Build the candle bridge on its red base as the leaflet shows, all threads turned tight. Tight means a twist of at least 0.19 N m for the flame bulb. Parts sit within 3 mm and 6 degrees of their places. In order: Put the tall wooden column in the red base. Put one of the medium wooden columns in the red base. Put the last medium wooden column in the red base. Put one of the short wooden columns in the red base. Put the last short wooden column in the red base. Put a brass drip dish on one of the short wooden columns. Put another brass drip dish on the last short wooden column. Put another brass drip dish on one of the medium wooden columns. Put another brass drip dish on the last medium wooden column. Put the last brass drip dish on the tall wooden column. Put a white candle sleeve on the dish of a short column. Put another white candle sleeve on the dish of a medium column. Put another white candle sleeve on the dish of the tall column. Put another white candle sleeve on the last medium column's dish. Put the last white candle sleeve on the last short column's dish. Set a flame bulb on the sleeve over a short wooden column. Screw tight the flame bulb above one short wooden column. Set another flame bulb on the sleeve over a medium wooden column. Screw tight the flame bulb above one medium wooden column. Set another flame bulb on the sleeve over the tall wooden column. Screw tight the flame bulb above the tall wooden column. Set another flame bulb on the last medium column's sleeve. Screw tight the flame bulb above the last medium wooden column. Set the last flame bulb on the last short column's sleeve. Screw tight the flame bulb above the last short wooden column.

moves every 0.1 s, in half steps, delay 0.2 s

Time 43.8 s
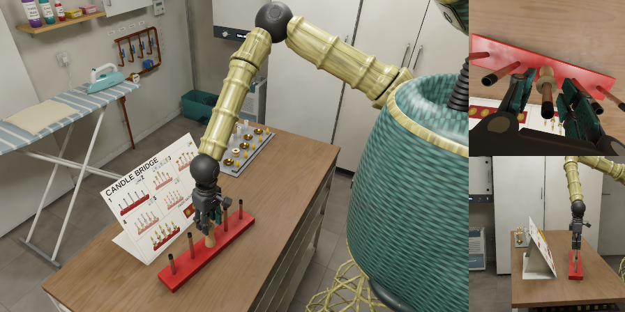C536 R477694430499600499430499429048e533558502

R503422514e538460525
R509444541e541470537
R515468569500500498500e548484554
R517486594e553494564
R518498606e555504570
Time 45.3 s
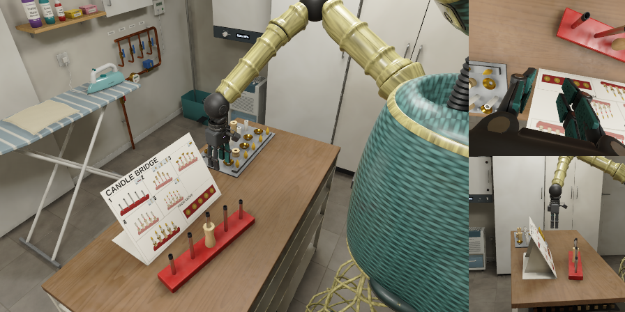C536 R486682496500600499432499426048e574556543

R502518606e536528533
R500520606e534530531
R498520606502498500500e530532528
R496520606e526532526
R496520604500498500500e520534524
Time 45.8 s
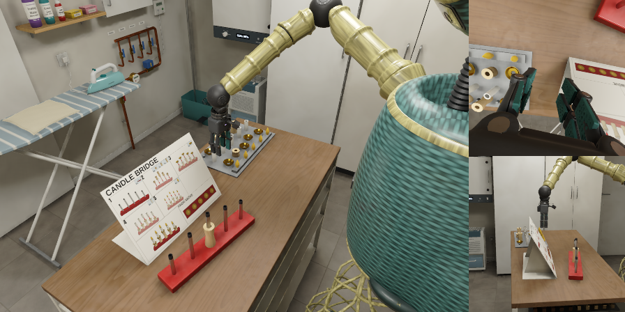C536 R487687525500600500434500425048e584565552

R494522604e517532519
R494522604502498500500e513534517
R490522604e507538515
R488524603502498500500e503538512
R488524603e495540510
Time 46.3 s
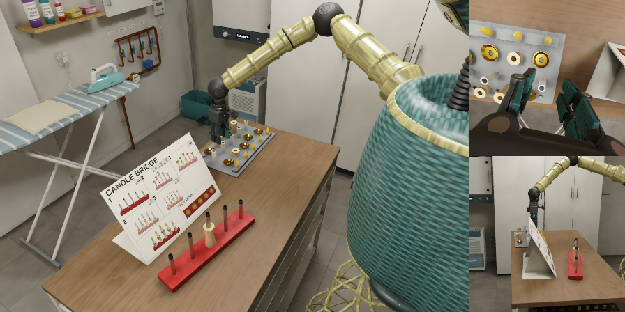C536 R485693554500600500435500424048e588575557

R486526601e491544507
R484530597502498500500e486548505
R483532591e480552502
R484532573e478544498
R488532547
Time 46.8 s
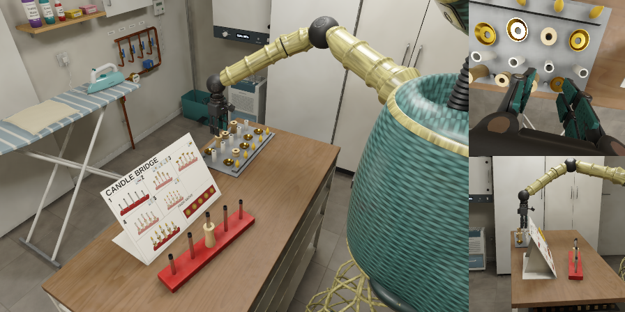C536 R482701581501600499436500423048e585587559

R492522523
R496508506
hold
hold
hold
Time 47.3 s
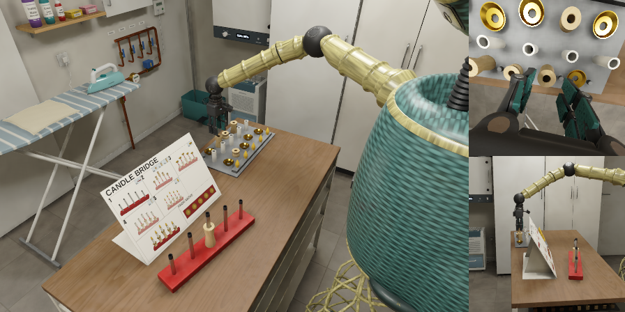C536 R480706589500600500436500423048e582593559

hold
hold
R500498496
hold
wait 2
R502512500
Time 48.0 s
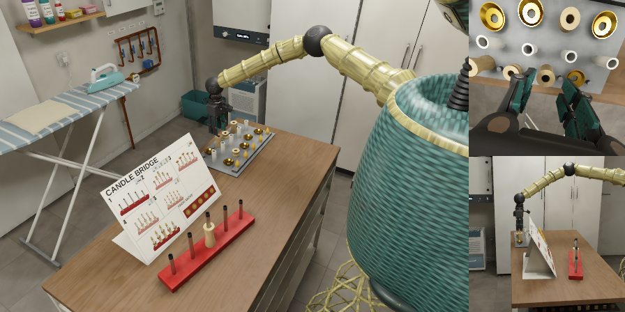C536 R480706588500600500436500423048e582592559

R506528500
R506544498
R502550498
R502544498
R500530498
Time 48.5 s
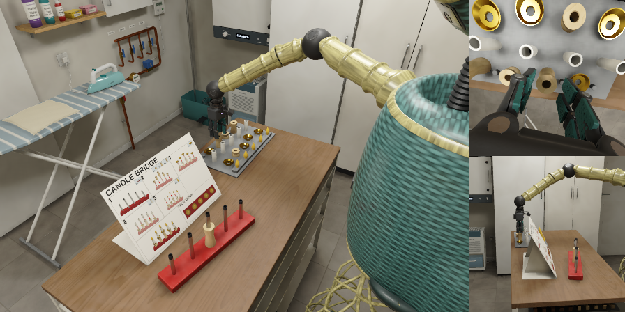C536 R481714588500600500436500423048e581597558

R500512498e500514502
hold
hold
R500500500
hold
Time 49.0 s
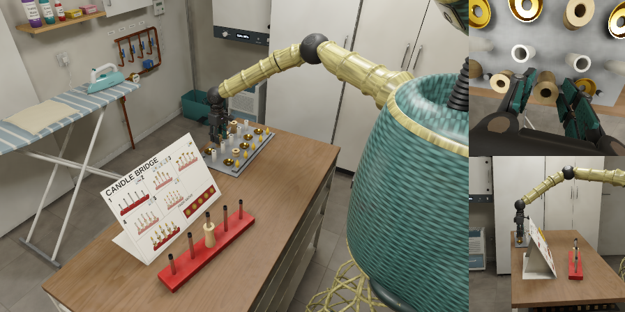C536 R481718588500600500436500423048e580600559

hold
R500498498500500500460
R500498498500500500460
R500498500500500500460
R500498500500500500490
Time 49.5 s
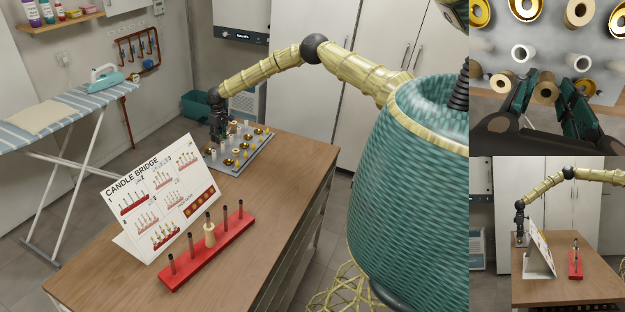C536 R481719588500600500436500423034e580600559

R500488498500500500490
R500468498500500500490
R498438498
R498412496e522452504
R498396494e526446504
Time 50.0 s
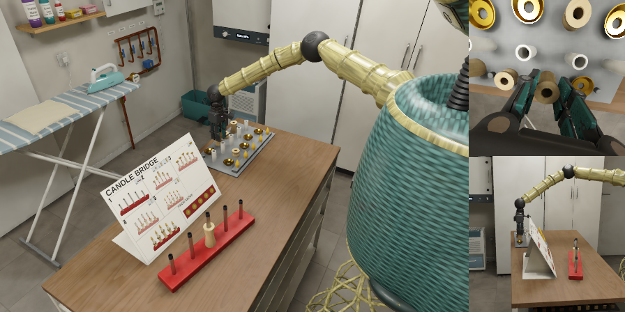C536 R481712588500600500436500423034e582595559

R499390490e526438500
R499390484e522440498
R498390476500502500500e522444498
R495392465
R494398453
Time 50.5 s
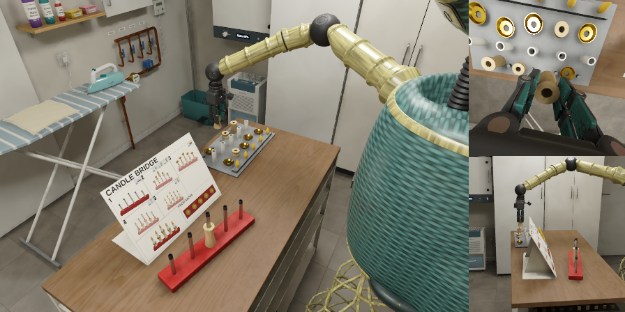C536 R481683585499600500436500423034e589579559

R493404441498502498500e509444487
R489414429e507448485
R488428417e501452482
R487442405500502500500e499456482
R488454397e492460479
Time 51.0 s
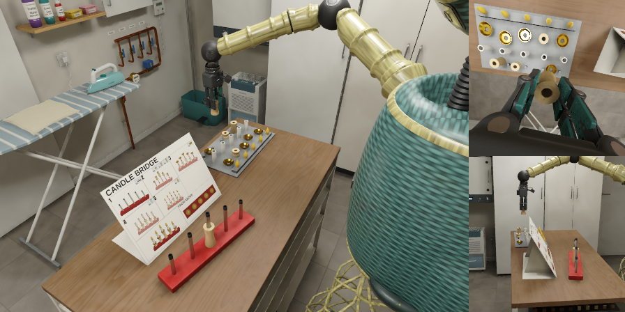C536 R479659569500600500435500424034e592564555

R486466393e486462477
R486476391498502500500e480468476
R486486391e476472476
R486492391498502500500e470476474
R485496388e466478471
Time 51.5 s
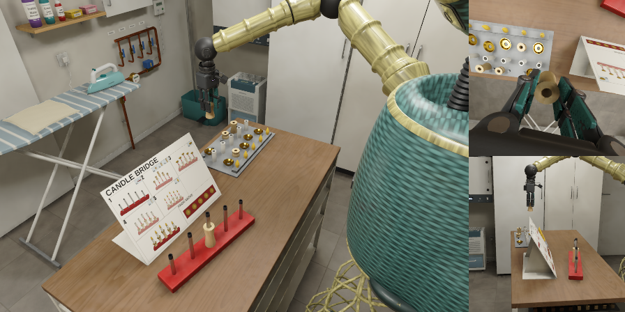C536 R475651540500600500434500425034e588554549

R485500386500502500500e462480469
R487504387500502500500e460480467
R487508389e457484465
R487510389498502500500e455486462
R486514391e453486460
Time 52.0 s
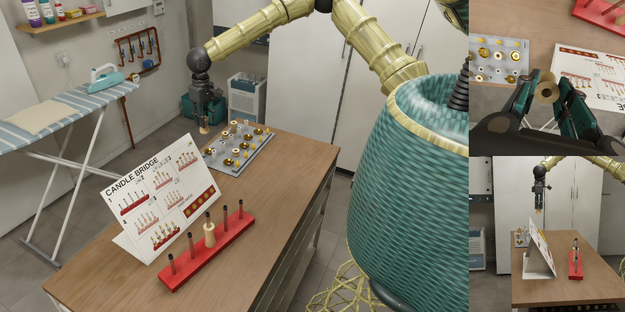C536 R471651510500600501432500426034e578548540

R486514391e451488458
R487516389500502500500e447492456
R487518389e448492452
R488518391e446494448
R486518391e446496446
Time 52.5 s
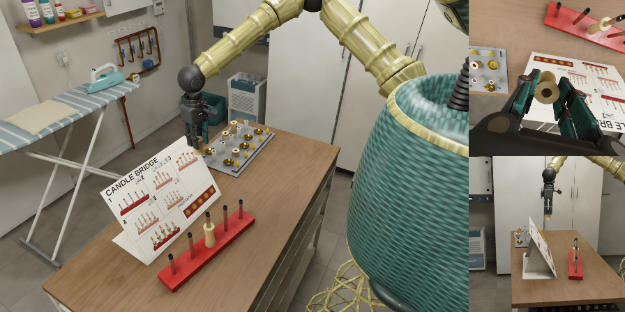C536 R467656480500600501431501428034e563545528

R486520393498502502500e446498444
R488524393e446500442
R488524391e445504438
R488524391500502500500e445508434
R486526393e445510432
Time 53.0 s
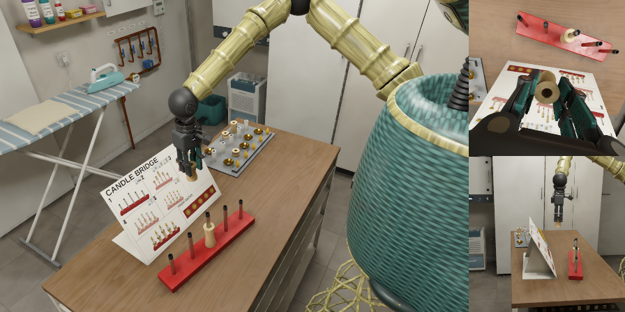C536 R463661451500600500430500428034e548544512

R486530393e447512430
R488532397e449514430
R490536401e453518432
R490534419498502502500e460520443
R494532447e473520462
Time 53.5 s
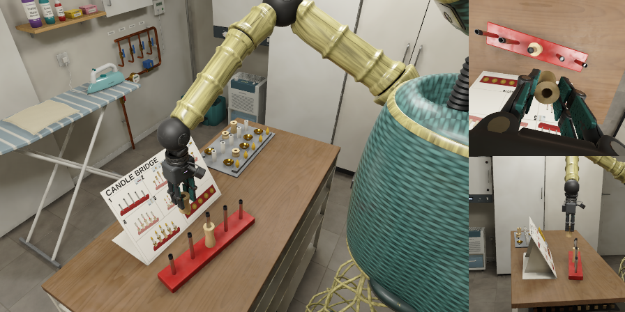C536 R459670423501600500429501429034e533548492

R498522476
hold
R500500500500500500500
hold
R500500498
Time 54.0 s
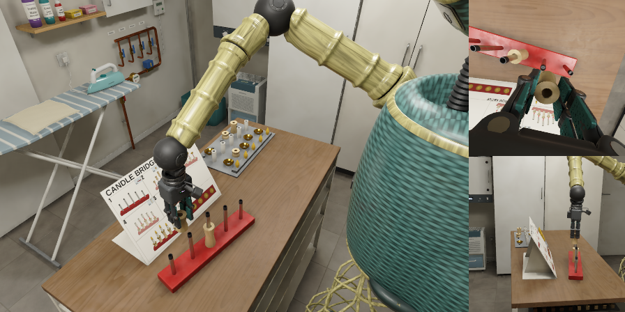C536 R459675416500600500429500430034e529551487

R506500500
R514500501
R522498500
R526498498
R520500500
